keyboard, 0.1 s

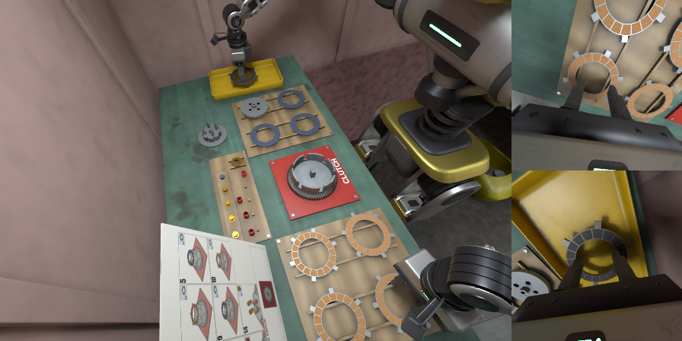R -105 568 827, 1 100 0, 0 0 100, 52. L 251 551 47, 0 100 0, -42 0 91, 42. Base. Camera 599, -8 84 54, 100 9 0

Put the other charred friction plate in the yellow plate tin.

R> f5 z5
